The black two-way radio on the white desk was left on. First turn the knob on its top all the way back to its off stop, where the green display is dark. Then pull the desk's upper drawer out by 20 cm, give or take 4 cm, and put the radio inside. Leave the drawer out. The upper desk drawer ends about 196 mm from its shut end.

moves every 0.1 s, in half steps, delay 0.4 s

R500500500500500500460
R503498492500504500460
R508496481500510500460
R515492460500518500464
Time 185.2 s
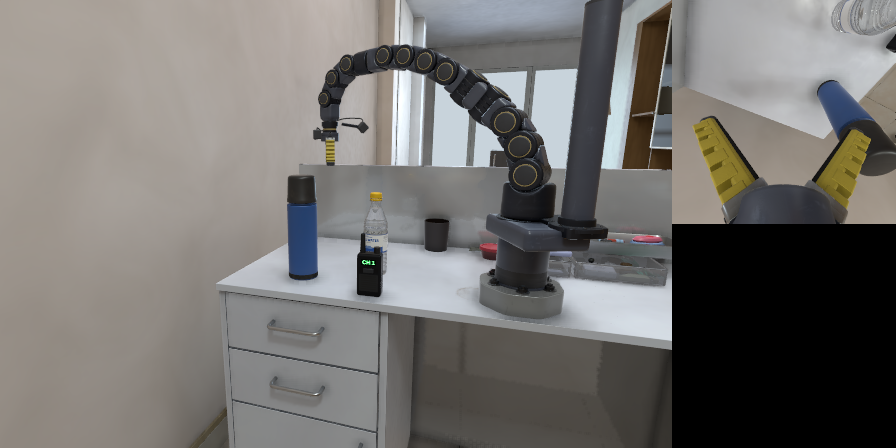C512 R496516532500600500503500400087e532450503

R524486439500528500500
R528484430500536500500
R528486425500538500500
R527492424500538500500
R527496427500538500500
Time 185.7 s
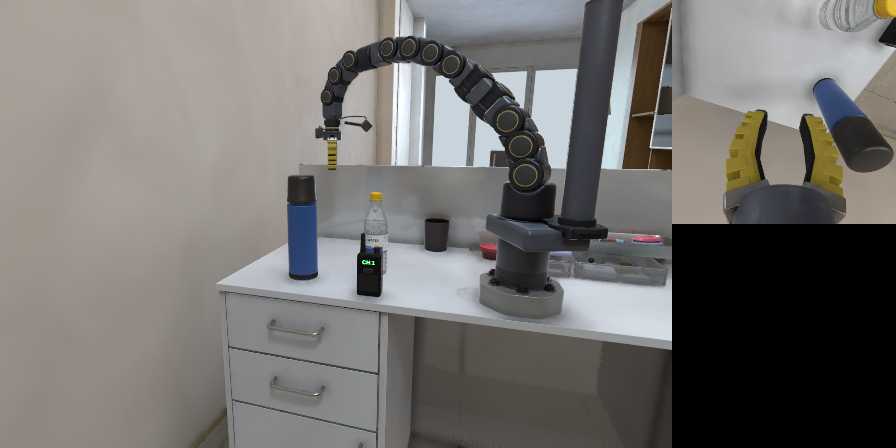C512 R499514523500600500490500401026e535445496

R527504427498536499500
R526512428500536500500
R528518430500538500500
R525524430498538499500
R523532433498538499500
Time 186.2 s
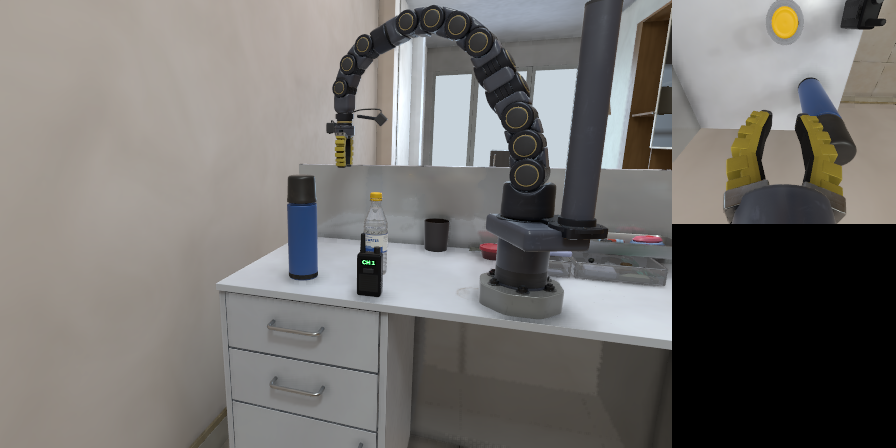C512 R506512503500600500455500411026e542436480

R523538436500538500500
R523544436500538500500
R522548438499536502500
R525550437498536499500
R522550438500538500500
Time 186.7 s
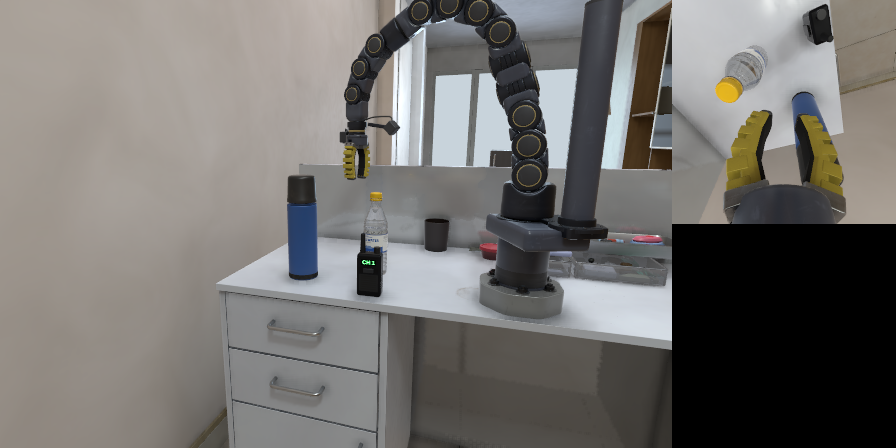C512 R514520484500600500426500432026e544436465

R523552441500538500500
R519554446499536502500
R515548460499530502500
R511536473500520500500
R504522486500512500500
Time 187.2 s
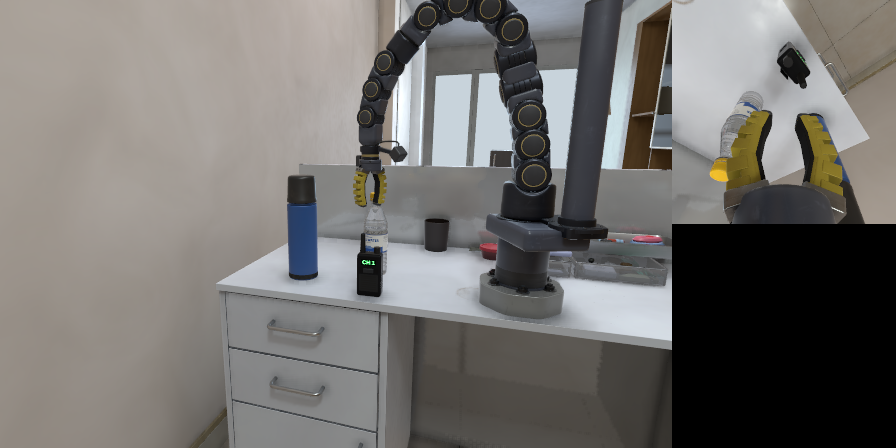C512 R520534467500600500407500463026e543443452

hold
R500502500
hold
hold
R500506500500498500500
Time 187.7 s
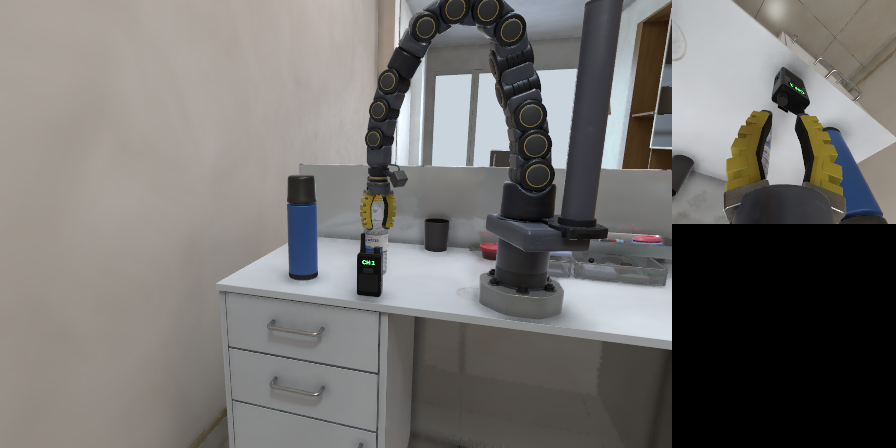C512 R522542460500600500402500480026e540448448

R503516499
R503528499500496500500
R500538500
R501540498
R502534501
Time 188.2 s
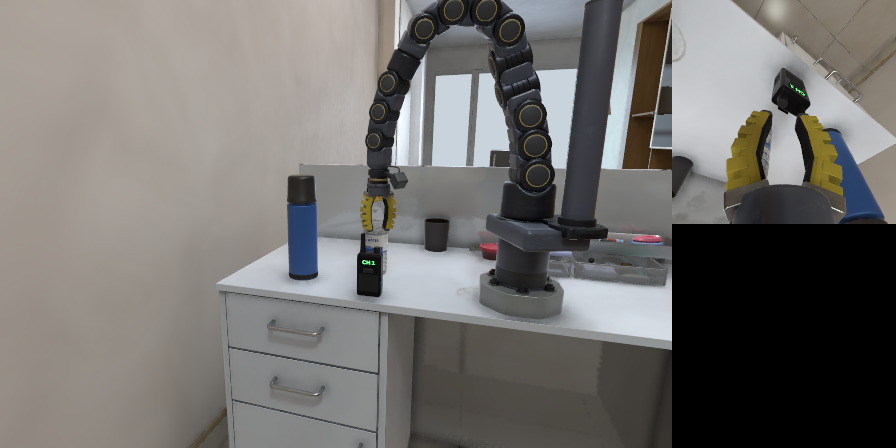C512 R523544460500600500402500479026e539449449

R500526500
R500522500
R500514500
R502506501
hold
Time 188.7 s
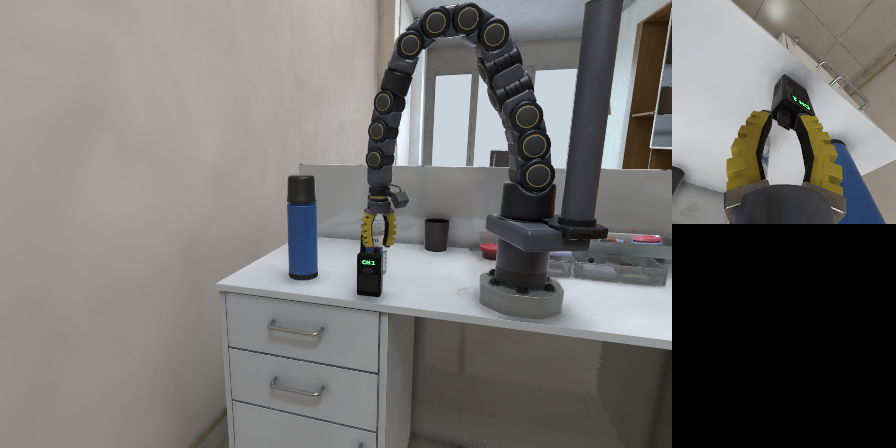C512 R523553460500600500403500477026e534456452

hold
R500500500500500500474
hold
hold
hold
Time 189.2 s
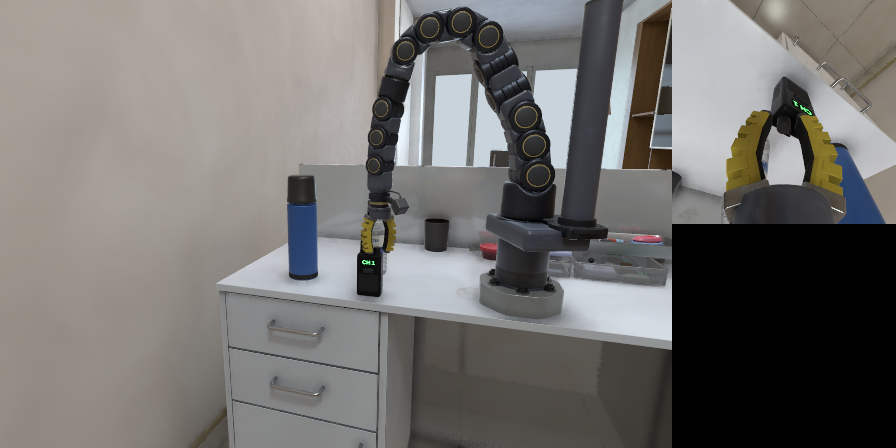C512 R523555461500600500403500477026e533457453

hold
hold
R501504498498472499500
R503504499500442500500
R503504502500422500500
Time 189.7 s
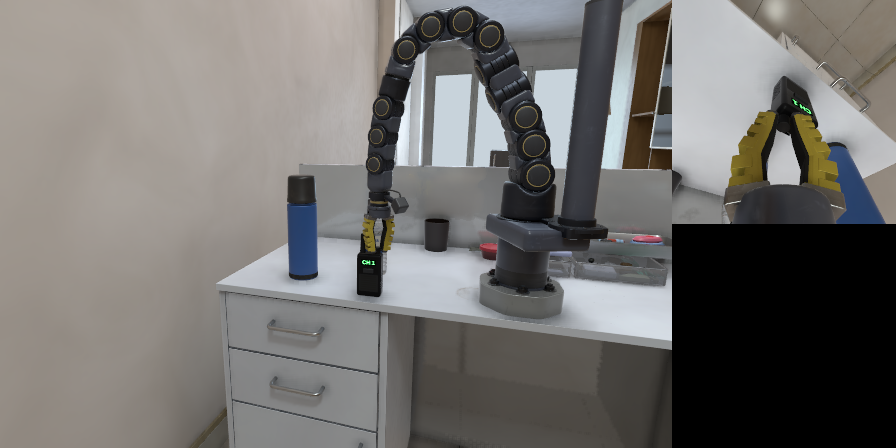C512 R523555461499600500403500477009e533457453

R503504502501410498500
R503504502501406498500
R502504501500404500500
R501504503500404500500
R501504503501404498500
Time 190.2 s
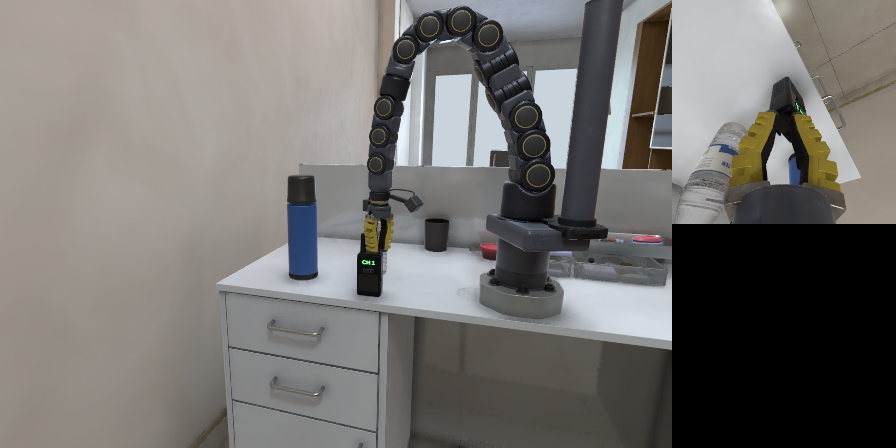C512 R523555461500600500428500430009e533456456

R501504503501404498500
R501504503500404500500
R499504504500404500500
R499504504500408500500
R499504502501424498500
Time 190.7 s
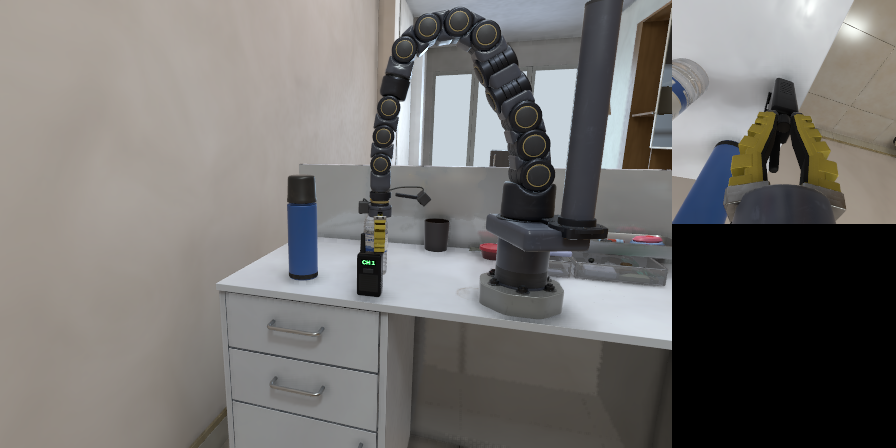C512 R524555461500600500509500400009e534456460

R499504502501444498500
R499504502500470500500
hold
hold
R500504500502498501518
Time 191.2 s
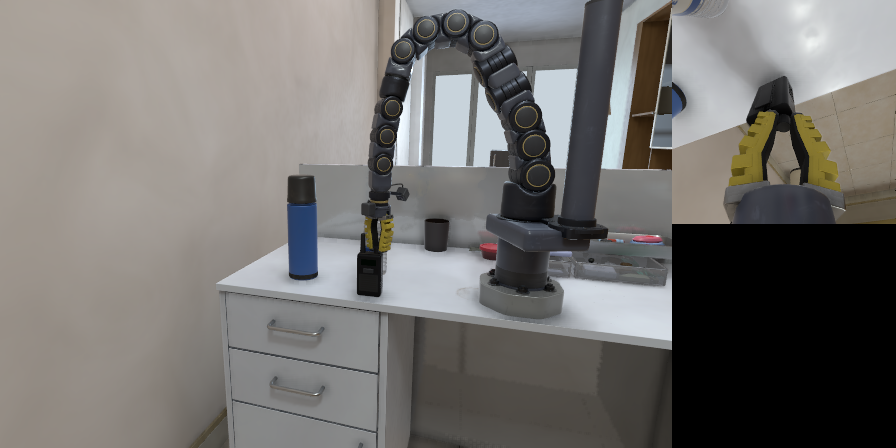C512 R523555462500600500574500433009e534457464

hold
R500504500500500500500
hold
hold
hold
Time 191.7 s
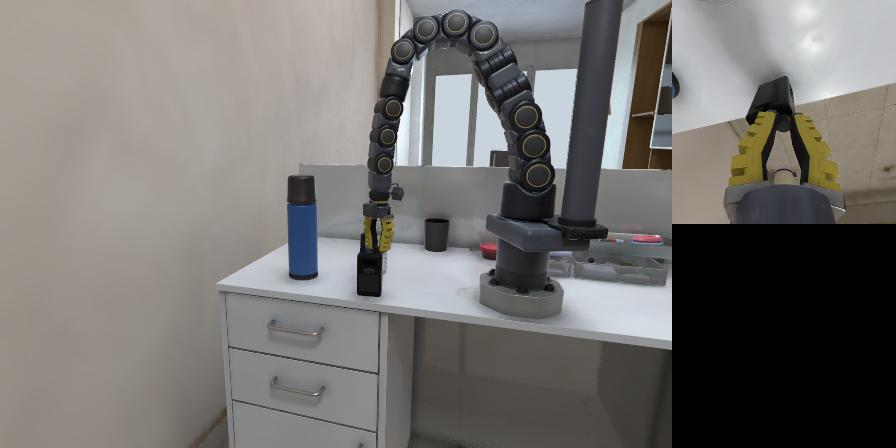C512 R523555462500600500577501436025e534457464

R500482500
R500460500
R500436500
R496424495499502502500
R483448482495510511500
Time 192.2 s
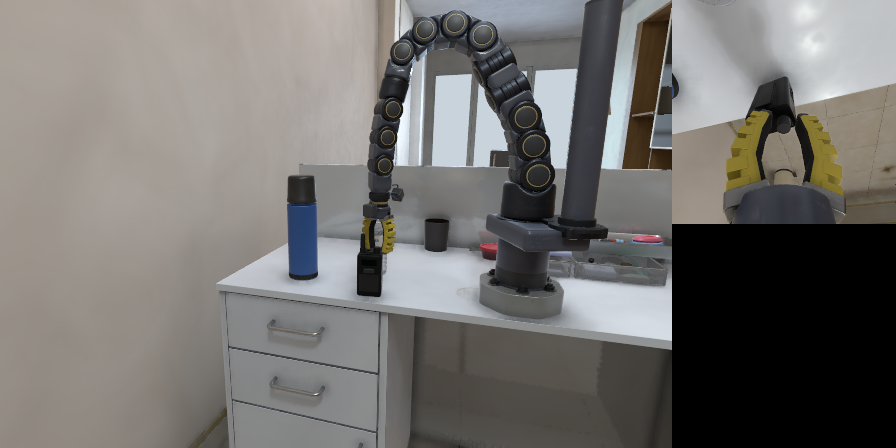C512 R523554462500600500577500436026e535456465

R469480467493518522500
R462510460493522524500
R457528457489524527500
R460536456489526527500
R461536457491526528500
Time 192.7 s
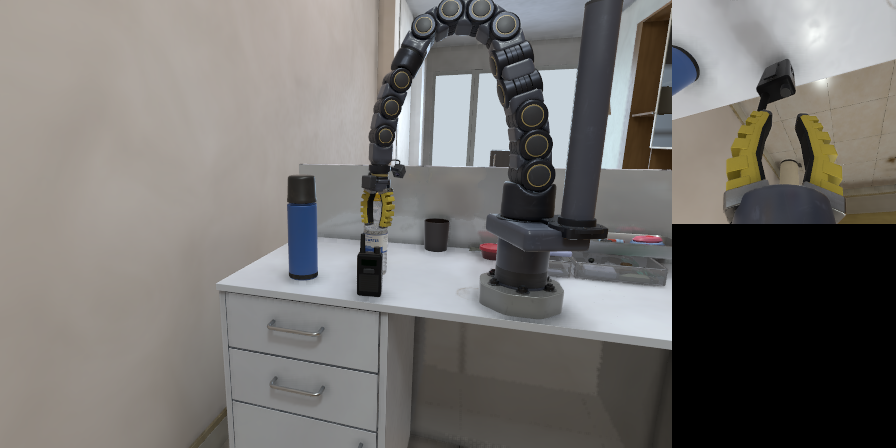C512 R520540458491600498572505431026e544445464

R460534456490524529500
R460534456488524528500
R460536456491526528500
R460538459494526527500
R461548464498528525500e473566422
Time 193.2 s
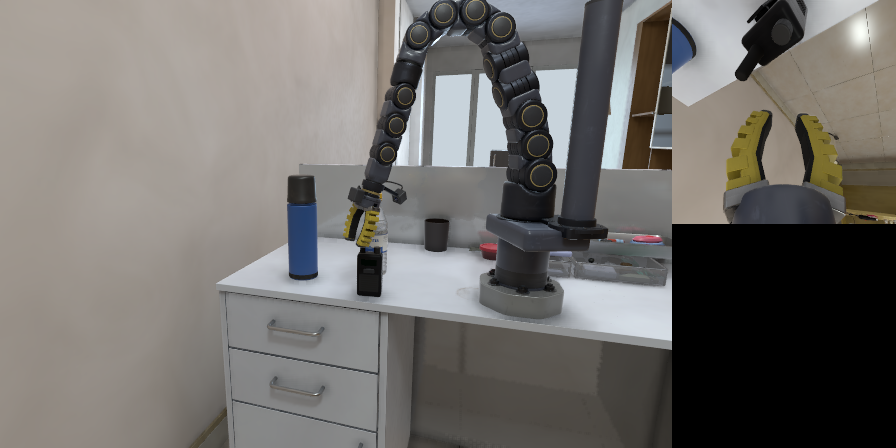C512 R508549446465594494551514415026e537454451

R461556472502530523500e473578415
R467566485511530517500e478586403
R472572496517530511500
R478574507521530504500
R483574515523530501500e497594426
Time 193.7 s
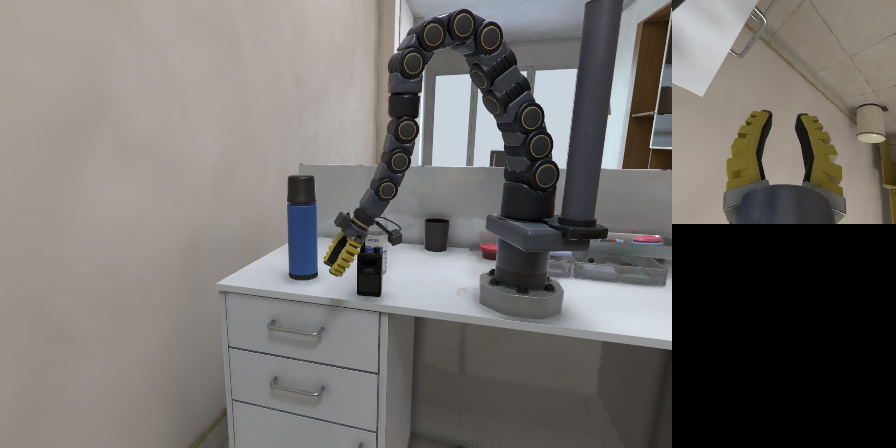C512 R497561437444582503523520405026e529471430

R482574519522530503500e483588460
R483574525519530503500
R481566536514528507500
R478554543512526511500
R482538538509520511500
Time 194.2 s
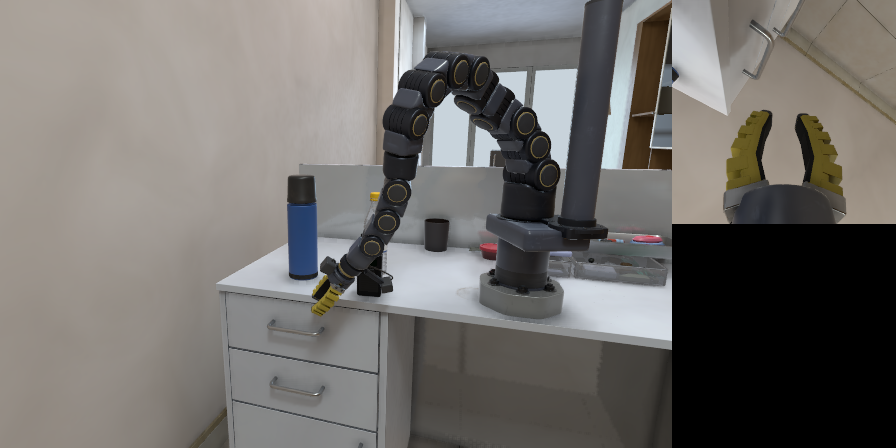C512 R491581439444575535495539408026e526496409

R484524528505514511500
R493514514
R498502506501502503500
hold
hold
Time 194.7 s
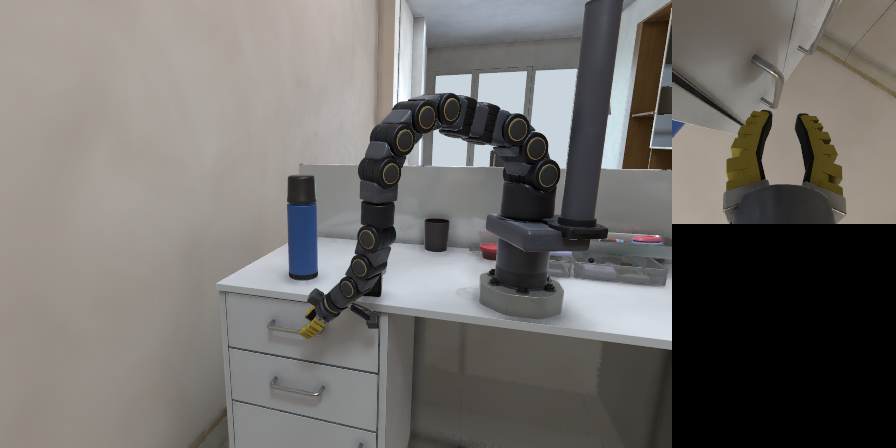C512 R486595448448566554473547416026e517513414

R498500499
hold
R501504503
R502512508
R500520514
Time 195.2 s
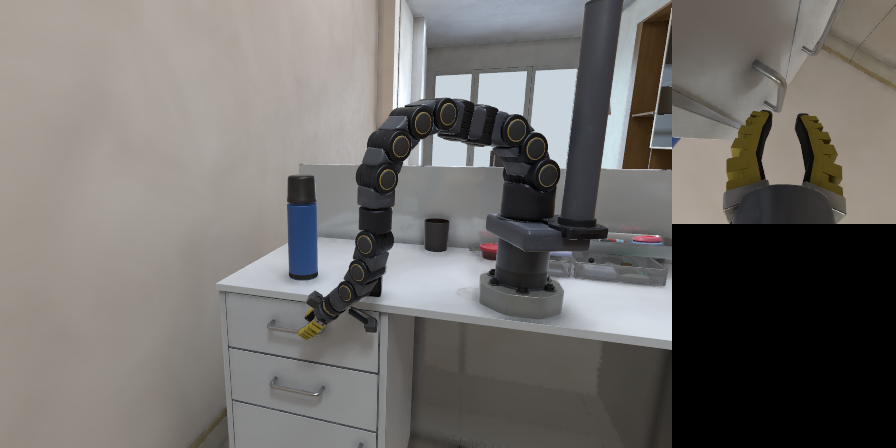C512 R486595449448565554472547416026e516514414

R498524518
R498526518
R495524518
R493520514
R492516512
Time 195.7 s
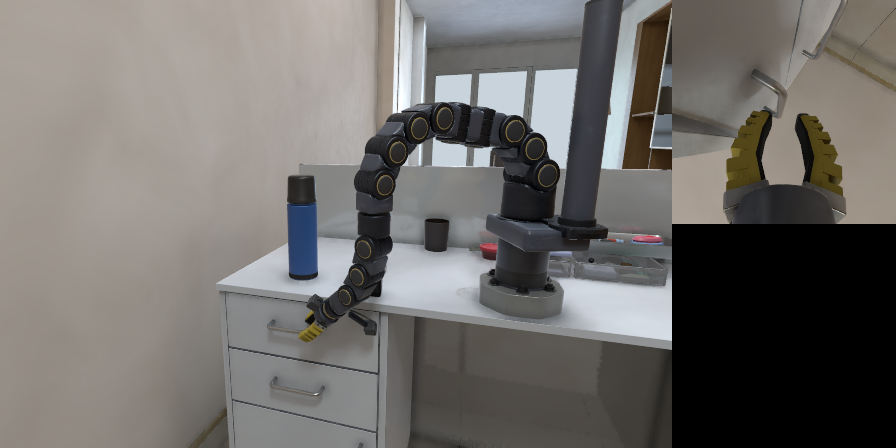C512 R486599451447565554472547416026e515517417

R494512508
hold
hold
R500500500
hold
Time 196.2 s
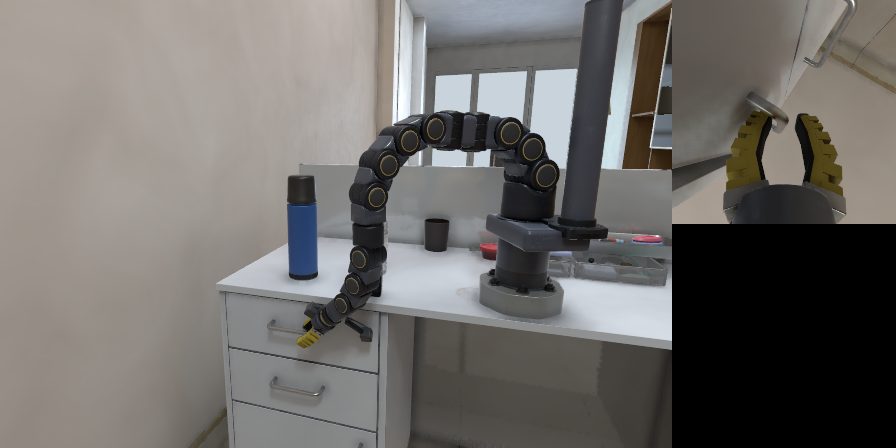C512 R484604455447565554472547416026e513522422

R500500500500500500474
hold
hold
hold
hold
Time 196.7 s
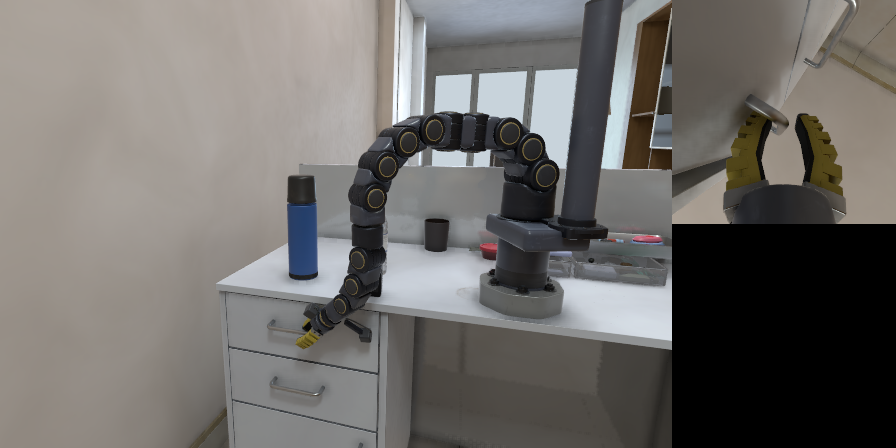C512 R484604455447565554472547416023e513522422

hold
hold
hold
R493504486
R488504468
